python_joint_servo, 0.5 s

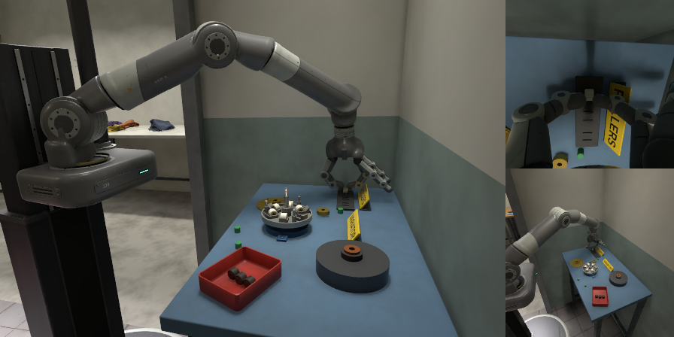R joints -30 59 13 61 -24 63 14, 642 465 27, 4 15 -99, 99 14 6, 9, tips 0 -18 158, 30 125 157, 0 15 161, -30 124 157. Torso joints 763. Base. Camera 781 -529 361, -41 87 -26, 91 41 -4
arm.servo_j([-0.524, 1.029, 0.223, 1.064, -0.416, 1.107, 0.249])
arm.gripper.move(0.009)
arm.move_thumb(0.000, -0.018, 0.158)
arm.move_index(0.030, 0.125, 0.157)
arm.move_middle(0.000, 0.015, 0.161)
arm.move_ring(-0.030, 0.124, 0.157)
torso.move(0.763)
base.move(0.000, 0.000, 0.000)

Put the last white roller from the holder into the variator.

arm.servo_j([-0.518, 0.959, 0.210, 1.115, -0.400, 1.121, 0.304])
arm.gripper.move(0.000)
arm.move_thumb(0.000, -0.013, 0.156)
arm.move_index(0.030, 0.113, 0.166)
arm.move_middle(0.000, 0.007, 0.157)
arm.move_ring(-0.030, 0.112, 0.166)
